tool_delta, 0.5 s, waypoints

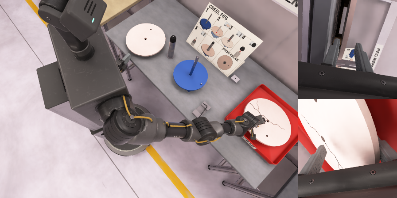R 613 1031 212, 59 80 10, -79 60 -14, 91. L -182 1048 720, 61 0 79, 0 -100 0, 30. Base. Camera 1086, -3 94 34, 100 3 0

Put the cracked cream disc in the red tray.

R501519491492500500499 L500500499500500501500 B500500500
